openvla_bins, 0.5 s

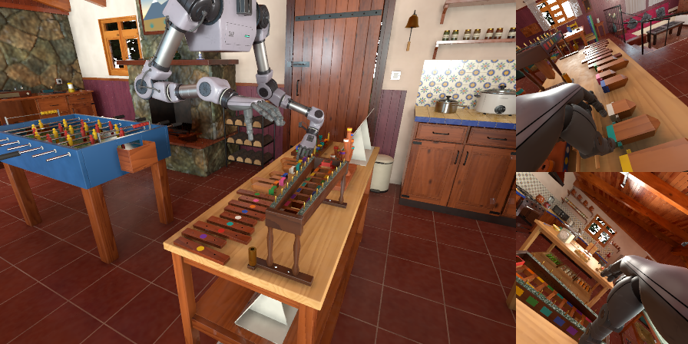R 23 -133 863, 43 90 9, 81 -34 -48, 96, tips 15 -12 123, 26 105 124, 5 106 125, -16 106 122, -40 102 103. L 232 -79 1509, -22 85 48, 33 -40 86, 24, tips 15 -20 125, 23 -74 126, 5 -43 74, -11 -40 66, -27 -38 59. Base. Camera 574, -1 -92 -38

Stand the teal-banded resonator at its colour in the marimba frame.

128 128 128 128 128 128 255 128 128 128 128 128 128 128 128 128 128 128 128 128 128 128 130 153 140 128 128 128 63 128 128 128 128 128 128 128 128 128 128 128 128 128 128 128 128 128 128
